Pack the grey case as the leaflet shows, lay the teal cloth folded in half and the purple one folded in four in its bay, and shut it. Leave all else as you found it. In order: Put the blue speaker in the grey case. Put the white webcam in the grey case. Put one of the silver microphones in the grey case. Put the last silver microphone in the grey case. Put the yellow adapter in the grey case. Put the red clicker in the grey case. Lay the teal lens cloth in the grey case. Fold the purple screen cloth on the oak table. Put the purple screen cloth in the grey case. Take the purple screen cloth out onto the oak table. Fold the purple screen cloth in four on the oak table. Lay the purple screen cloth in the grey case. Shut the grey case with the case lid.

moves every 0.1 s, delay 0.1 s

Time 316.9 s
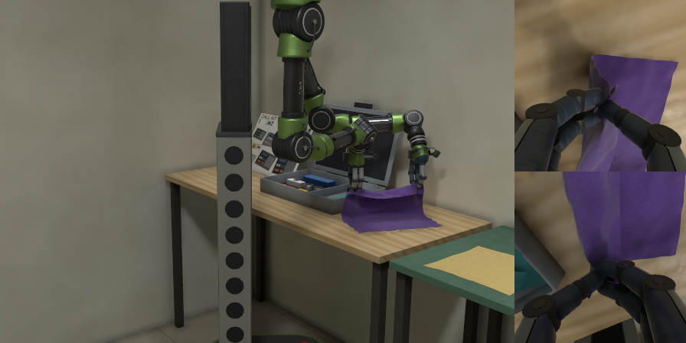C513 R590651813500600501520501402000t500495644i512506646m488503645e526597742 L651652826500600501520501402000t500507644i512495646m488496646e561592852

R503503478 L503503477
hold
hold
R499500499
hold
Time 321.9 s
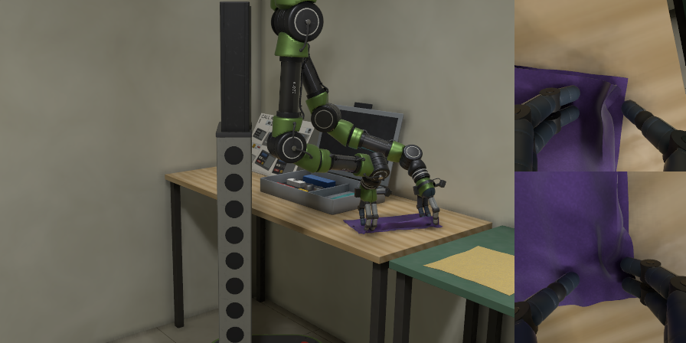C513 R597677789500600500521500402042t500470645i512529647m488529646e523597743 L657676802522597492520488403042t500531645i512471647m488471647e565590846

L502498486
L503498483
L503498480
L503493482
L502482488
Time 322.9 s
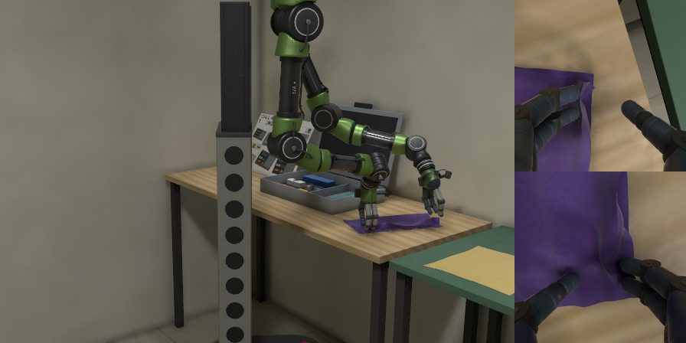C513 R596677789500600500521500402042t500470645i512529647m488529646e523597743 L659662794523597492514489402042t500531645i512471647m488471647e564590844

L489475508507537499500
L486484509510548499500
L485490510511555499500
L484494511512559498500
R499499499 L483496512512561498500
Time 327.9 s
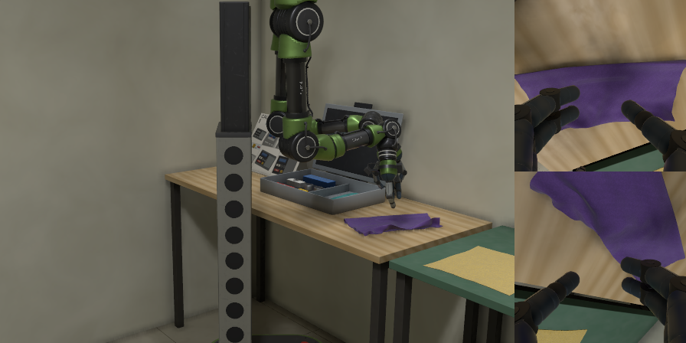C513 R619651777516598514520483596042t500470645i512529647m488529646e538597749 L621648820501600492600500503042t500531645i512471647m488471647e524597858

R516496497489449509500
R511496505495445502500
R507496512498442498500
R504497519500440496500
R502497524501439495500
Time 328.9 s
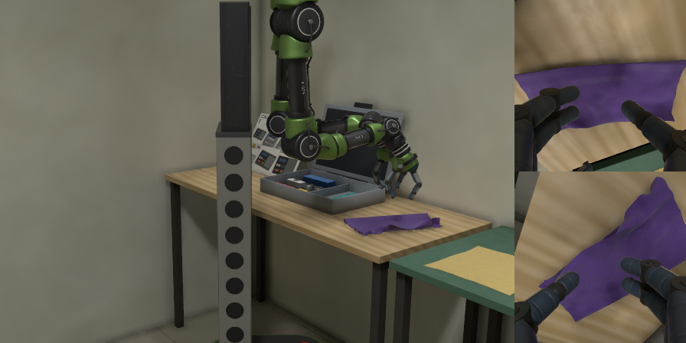C513 R626649788498600506401497516042t500470645i512529647m488529646e534597747 L621648820501600492600500503042t500531645i512471647m488471647e524597858

R501497515503468497500
R500498509502481498500
hold
hold
hold
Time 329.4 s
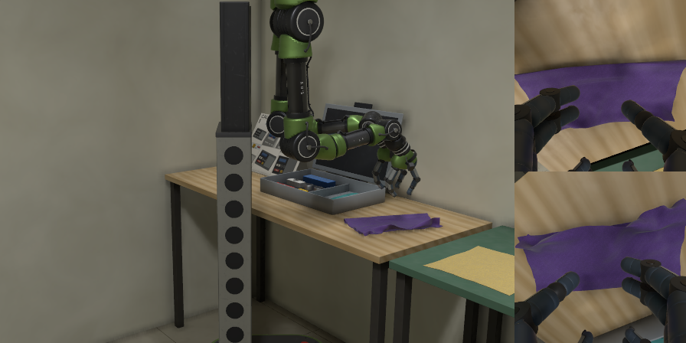C513 R627648793498600507402500480042t500470645i512529647m488529646e533597747 L621648820501600492600500503042t500531645i512471647m488471647e524597858

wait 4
R498500500 L498500500
hold
hold
R499499500
hold
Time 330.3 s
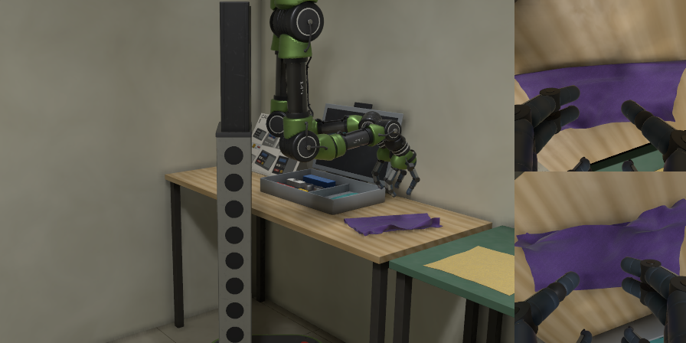C513 R627648793498600508402500480042t500470645i512529647m488529646e533597747 L621648820501600492600500503042t500531645i512471647m488471647e524597859

hold
R499509500 L499509498
R499520500 L499520496499499500500
R499536500501499500500 L500535494
R499546501 L500546493
R499549500502499500500 L500549494499499500500
R499545500 L499545495
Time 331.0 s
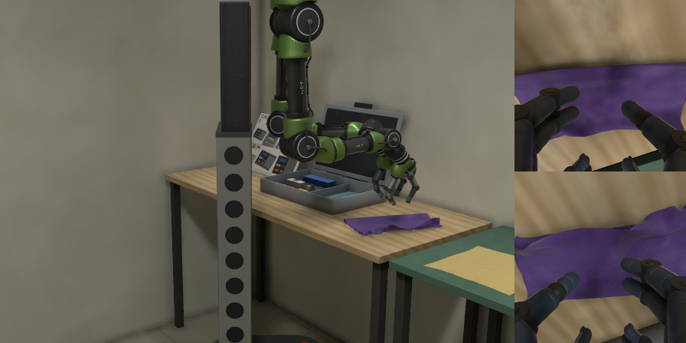C513 R627660794498600508402500479042t500470645i512529647m488529646e534597747 L621660818500600492600500504042t500531645i512471647m488471647e526597858

R499539500 L499539497499500500500
R498534500 L498535498499500500500
R498530500 L499530499
R499525500 L499526500
R500517500 L499517500
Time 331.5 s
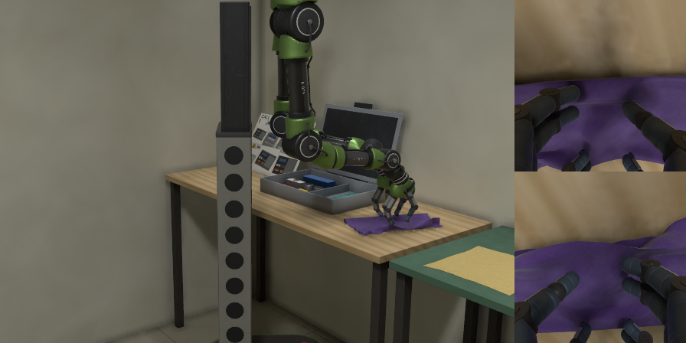C513 R626676794498600509402500478042t500470645i512529647m488529646e536597748 L621676817500600491600501504042t500531645i512471647m488471647e529597857

hold
Lt500499500
Ri500499501
R499504500i500499501
hold
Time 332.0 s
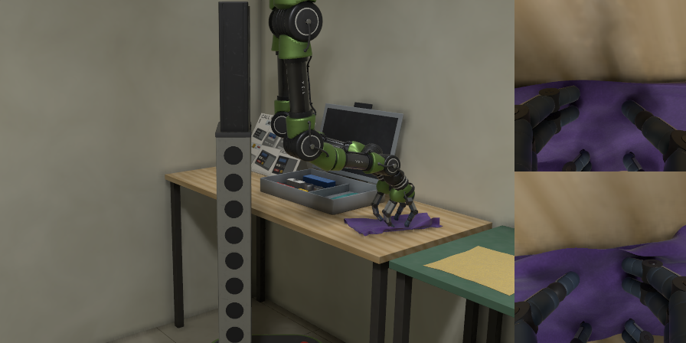C513 R627678794498600509402500478043t500470645i512530646m488529646e537597749 L621678816500600490600500505042t500531645i512471646m488471647e529597856

Rt500505500i500496501m500496500 Lt500495500i500504501m500505500
R499503500 L499503500
Rt500505500m500496500 Lt500495500m500505500
Rt500505500i500502501m500496500 Lt500495500m500505500
Rt500505500i500502501m500496500 Lt500495500i500504501m500505500
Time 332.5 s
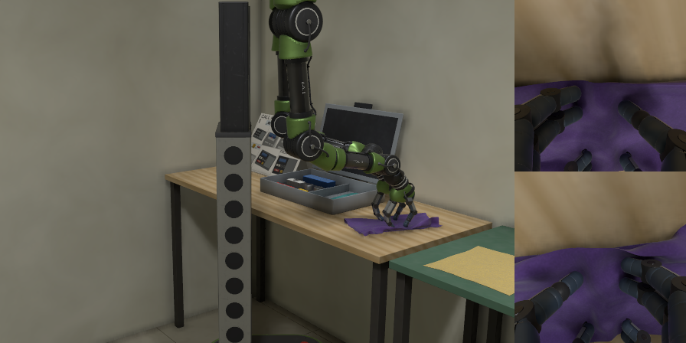C513 R626678794497600509402500478035t500475645i512529646m488525646e537597749 L621678816500600491600501505034t500526645i512473646m488476647e529597856

Rt500505500m500496500 Lt500495500m500505500
Rt500505500m500496500 Lt500495500m500505500
Rt500505500m500496500 Lt500495500i500499501m500505500
Rt500505500m500496500 Lt500495500m500505500
Rt500505500m500496500 Lt500495500m500505500
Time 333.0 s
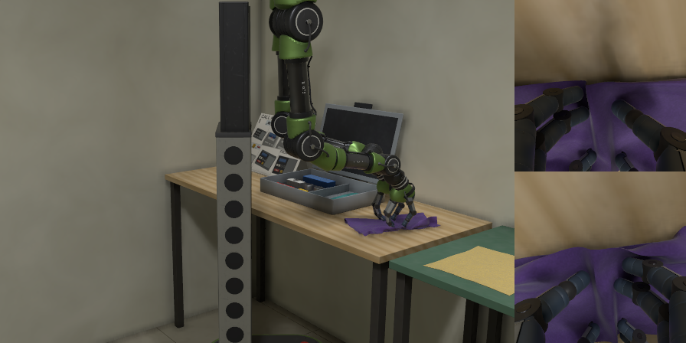C513 R627678794498600509402500478025t500482645i512530646m488520646e537597749 L621678816500600490600501505023t500519645i512474646m488483647e529597856

Rt500505500m500496500 Lt500495500m500505500
Rt500505500m500496500 Lt500495500m500505500
Rt500505500i500501501m500496500 Lt500495500m500506500
Rt500505500m500496500 Lt500495500m500506500
Rt500505500m500496500 Lt500495500m500507499
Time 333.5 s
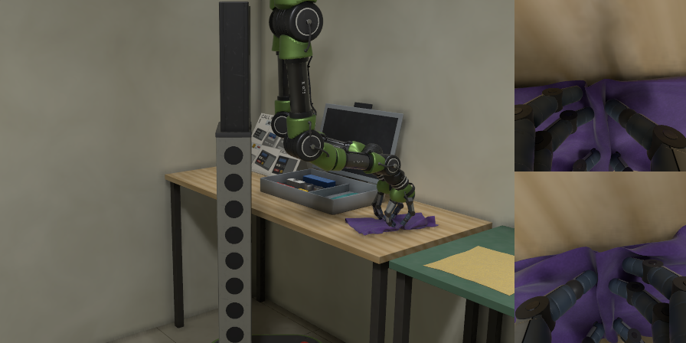C513 R627678794498600509402500478016t500489646i512530646m488514646e537597749 L621678816500600490600500505014t500512646i512474646m488488648e529597856

Rt500505500m500495500 Lt500495500m500508499
Rt500505500m500495500 Lt500495500m500508499
Rt500506500m500494500 Lt500494500m500507499
Rm500493500 Lt500494500m500503499
Rt500506497i500497500m500494497 Lt500489495i500507499m500511495
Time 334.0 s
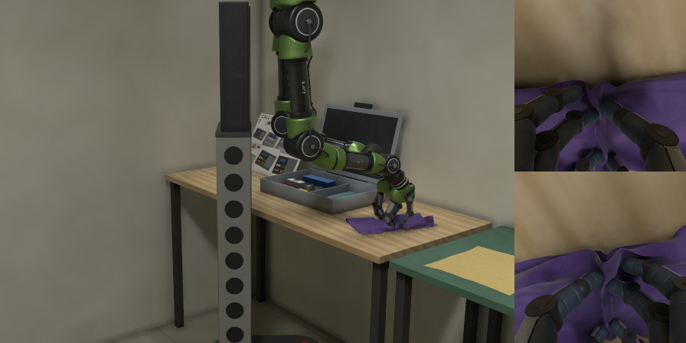C513 R627678794498600509402500478009t500495646i512530646m488512648e537597749 L622678816500600490600500504007t500507647i512474646m488492648e529597856

Rt500516491i500488498m500485493 Lt500480488i500516495m500520490
Rt500524484i500480495m500478489 Lt500473482i500523493m500527486
Rt500526483i500479495m500476489
Ri500485496 Lt500476484i500512496m500526487
Rm500476489
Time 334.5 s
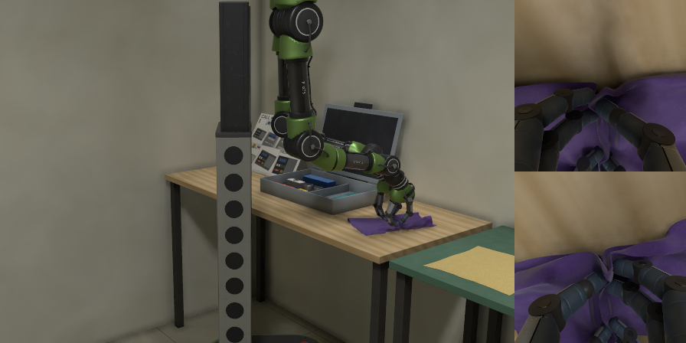C513 R627678794498599510402500478000t500499644i512518644m488511647e537597749 L622678816500599490600500504000t500503645i512485644m488493648e529597856

hold
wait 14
R498498498 L498499501
R498490498 L498491501
R498481498 L498481501
R497472498m500474488 L497472500
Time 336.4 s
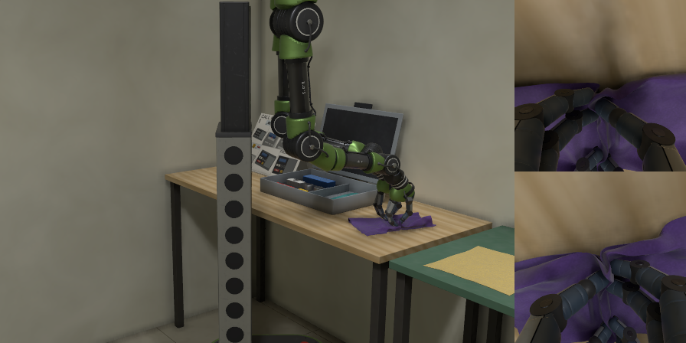C513 R627676794498599510402500478000t500501644i512517644m488512647e535597748 L622676816500600490600500505000t500503644i512486644m488492648e528597857

R497468498 L496469500
R497470498 L496471500
R497478499 L498478500
R498487499 L499487500
R499494499
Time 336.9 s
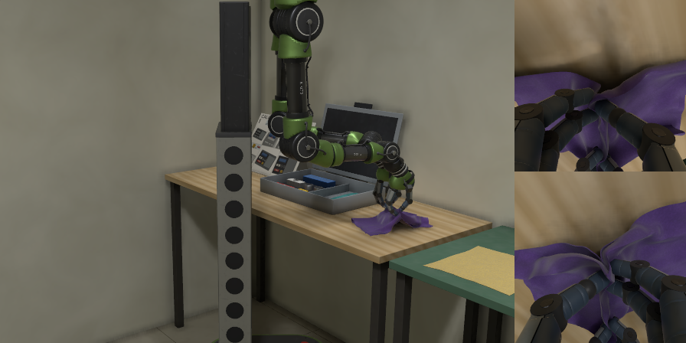C513 R626665794498600510402500478000t500501644i512517644m488512648e533597747 L621665816500600490600500505000t500503644i512486644m488492648e526597858

hold
hold
hold
R496490499501500501500 L496490501
R493479499503501502500 L494480500501499500500
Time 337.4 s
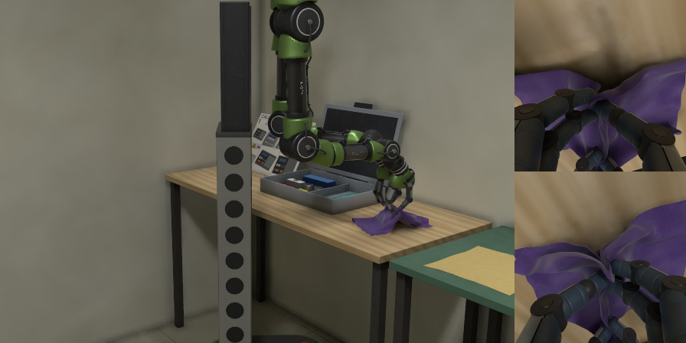C513 R626664794498599510402500478000t500501644i512517644m488512648e533597747 L621664816500600490600500505000t500503644i512486644m488492648e526597858

R490466499505502503500 L491467500501498500500
R487457499506502504500 L489458500502498500500
R485451499507502504500 L488452500502498500500
R484449499507502505500 L487450500502497501500
R484448499508503505500i500489496 L487450500502497501500
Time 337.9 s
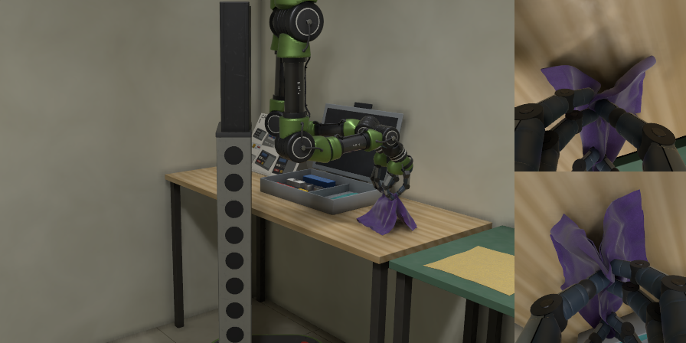C513 R621648794494598519402497481000t500501643i512517644m488512648e528597745 L617648816501600492600500507000t500503644i512486644m488492648e523597860

R484449499508503505500 L487450500502497501500
R484449499508502505500 L487449499
R485450499507502505500 L487451499502498501500
R487456499506502505500 L489457500502498501500
R489465500505501504500 L491466500
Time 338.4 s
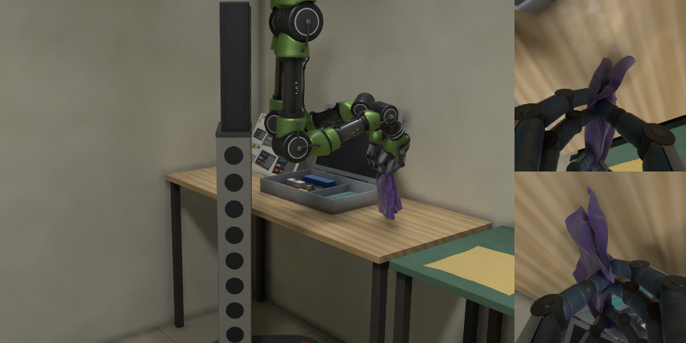C513 R615628794488595529401493485000t500501643i512517644m488512648e527597744 L612628816500600495599500511000t500503644i512486644m488492648e523597860

R493478500 L494479500
L497489500
hold
hold
hold
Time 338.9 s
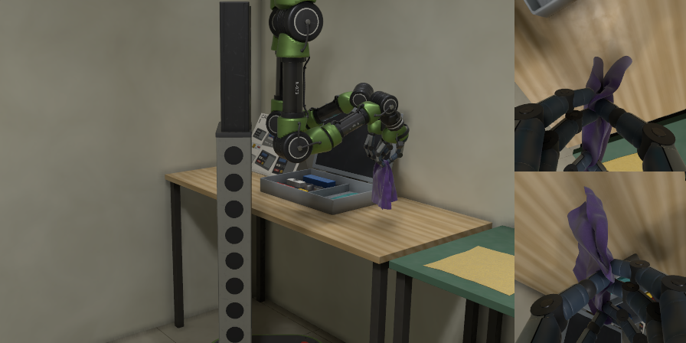C513 R613622794486594532402491485000t500501643i512517644m488512648e528597744 L611622816500600495599501511000t500503644i512486644m488492648e525597859

hold
hold
hold
hold
hold
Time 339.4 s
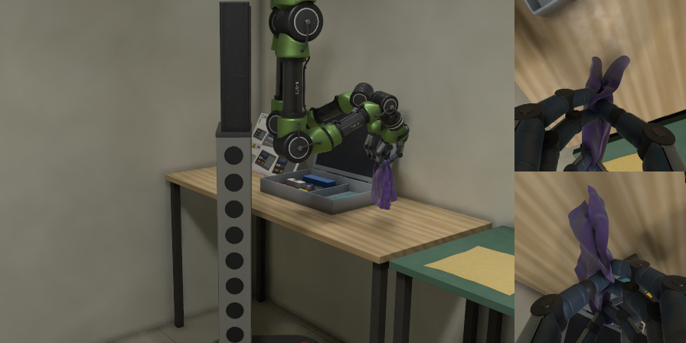C513 R613622794486594532402491485000t500501643i512517644m488512648e528597744 L611622816500600495599501511000t500503644i512486644m488492648e525597859

hold
hold
B496500507
B490499518
B483498531
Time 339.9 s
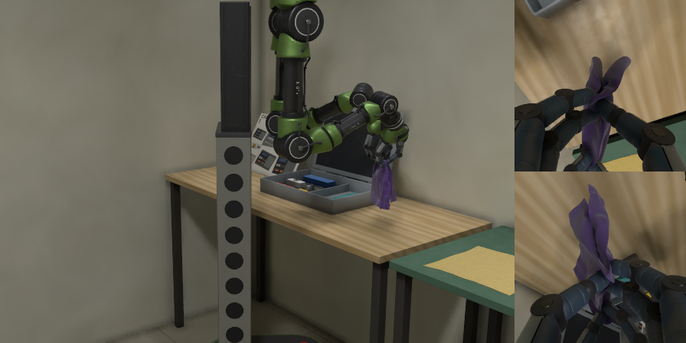C513 R612623796485594532402490482000t500501643i512517644m488512648e527597745 L609623818499600495599501514000t500503644i512486644m488492648e521597859

B477496543
B472495554
B467495563
B464494570
B461493574
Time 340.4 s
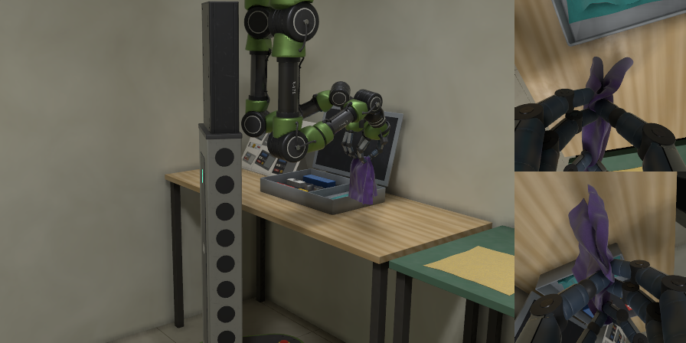C513 R595622814479594528408491462000t500501643i512517644m488512648e523597746 L587622835501600495594501534000t500503644i512486644m488492648e493597857

B461493575
B461494575
B462494573
B465494567
B469494559
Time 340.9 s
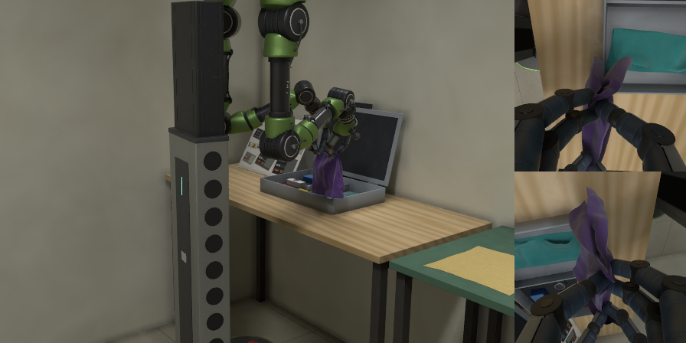C513 R567622832473594521422491438000t500502643i512517644m488512648e517597747 L554622849502600496581501559000t500503644i512486644m488492648e458597845

L501500499 B474496550
B480497540
B486498527
B493499514
hold
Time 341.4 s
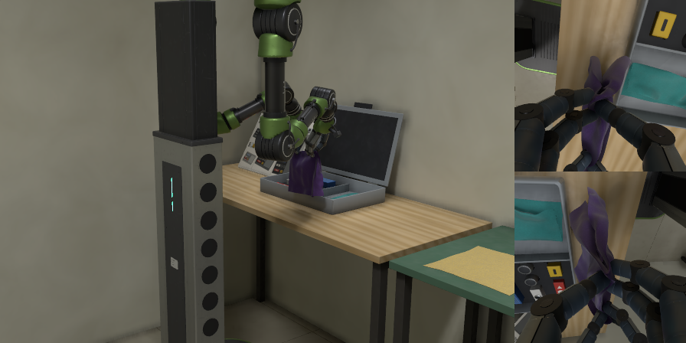C513 R553622836470594517430491429000t500502643i512518644m488512648e514597746 L537622852503600496573501569000t500503644i512486644m488492648e443597836

hold
hold
hold
hold
hold
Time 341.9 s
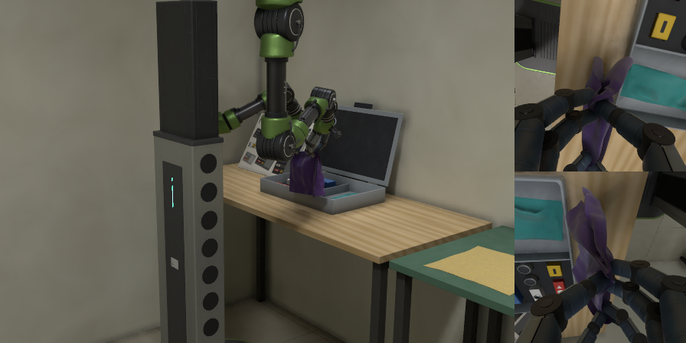C513 R554622837470594517430491429000t500502643i512518644m488512648e514597746 L538622853502600496573501569000t500503644i512486644m488492648e443597836

hold
L500500500
hold
hold
hold
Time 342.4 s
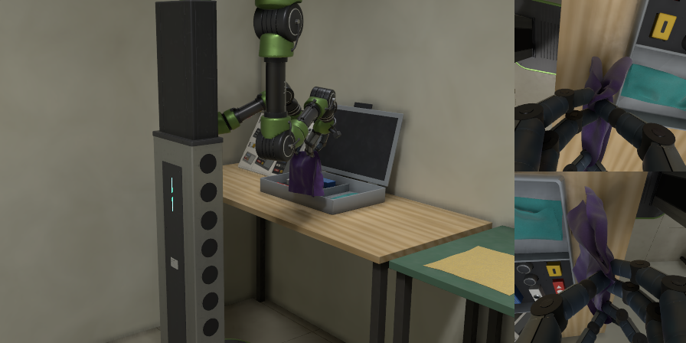C513 R554622837470594517430491429000t500502643i512518644m488512648e514597746 L538623853502600496573501569000t500503644i512486644m488492648e443597836

hold
hold
hold
hold
hold
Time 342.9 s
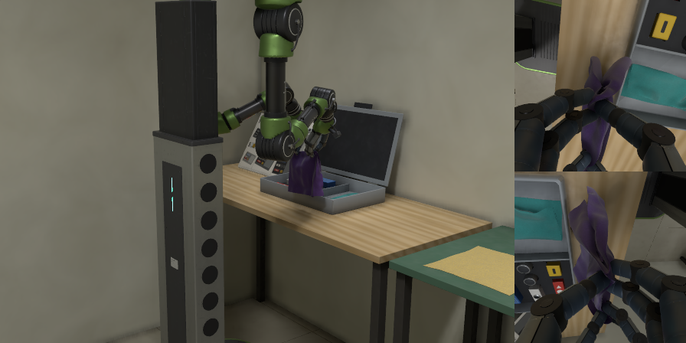C513 R553622837470594517430491429000t500502643i512518644m488512648e514597746 L538622853503600496573501569000t500503644i512486644m488492648e443597836

hold
hold
hold
hold
hold
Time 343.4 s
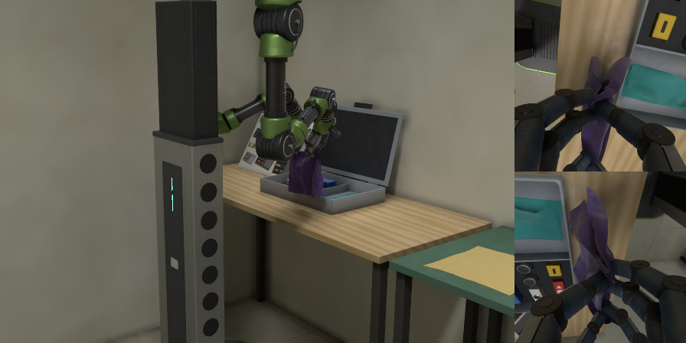C513 R553622837470594517430491429000t500502643i512518644m488512648e514597746 L538622853503600496573501569000t500503644i512486644m488492648e443597836

hold
hold
R495509496499502497500 L495509497498502499500
R489519492498504494500 L491519494497504497500
R483531487497507491500 L487531491495506495500
R480537486496508489500 L485537490494506494500
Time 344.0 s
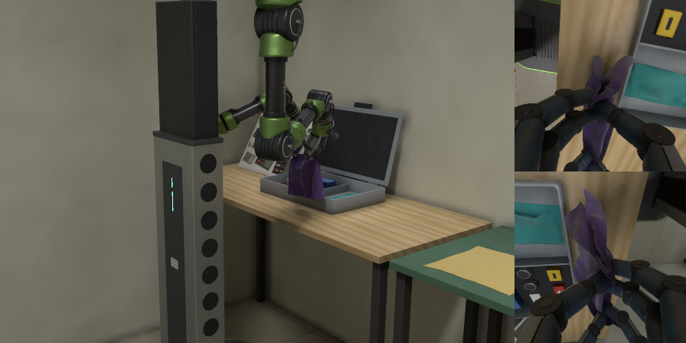C513 R551628835475596516427493432000t500502643i512518644m488512648e512597741 L536628852505600493575501566000t500503644i512486644m488492648e438597835

R485538489497508488500 L489538493494506494500
R494535496498507490500 L498535500495505494500
R509527507499505492500 L511528509498504495500
R521521516500503495500 L523521517
R531516523501501497500 L531516523501501497500
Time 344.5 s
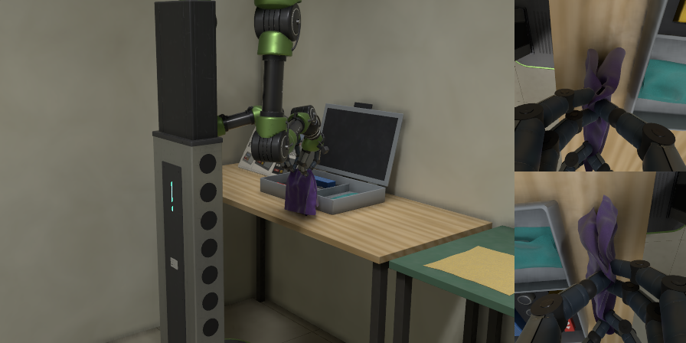C513 R551641835490598515421501439000t500502643i512518644m488512648e511596736 L537641852511599487580499561000t500503644i512486644m488492648e433596834

R535515526502500498500 L535514527501500497500
R535514526 L534514527502500497500
R533515525502500498500 L533515525
R531516524502501498500 L531516524502500498500
R530517523503501498500 L530518522502500498500
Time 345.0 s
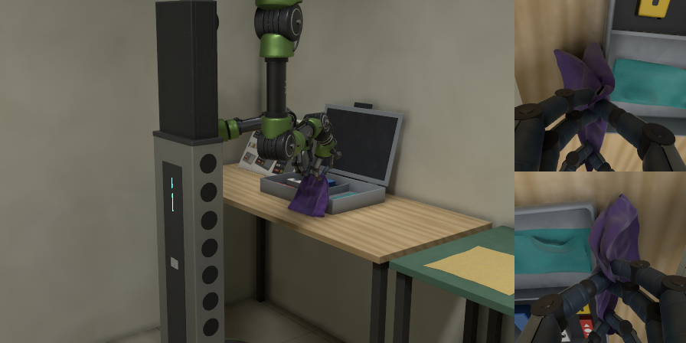C513 R565648846492598517421504439000t500502643i512518644m488512648e516597749 L551648863514598488580496560000t500503644i512486644m488492648e446597836

R530518522 L529519522502500498500
R530518522502500498500 L529519522502500497500
R529517522502500498500 L529517522502500497500
R528515522503500498500 L528515522502499497500
R527512520 L527512521502499497500
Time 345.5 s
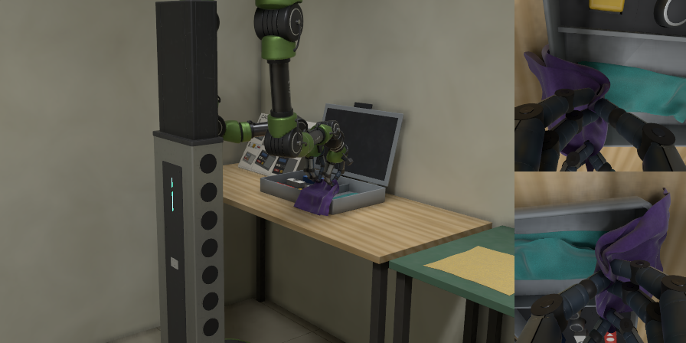C513 R577655855493598520421507439000t500502643i512518644m488512648e523596759 L564656872517598491580492560000t500503644i512486644m488492648e459597840

R526509519503500498500 L526510520503500497500
R526507519503500498500 L526508519
R526507519503500498500 L526507519503500498500
R525507519503500498500 L525507519503500497500
R524508518502501498500 L524508518
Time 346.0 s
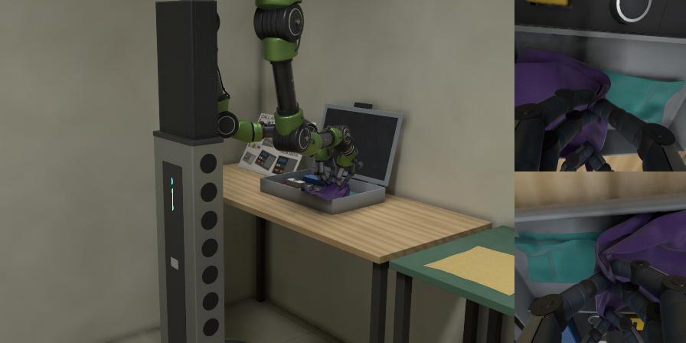C513 R588659864495597523421511439000t500502643i512518644m488512648e529594769 L575660881520598494579488560000t500503644i512486644m488492648e470595844

R521510516502501498500 L520510516502500497500
R518513513502500498500 L517512513
R514516511502500498500 L514516511502499498500
R512518509 L512518509502499498500
R511519508502500498500 L511520508
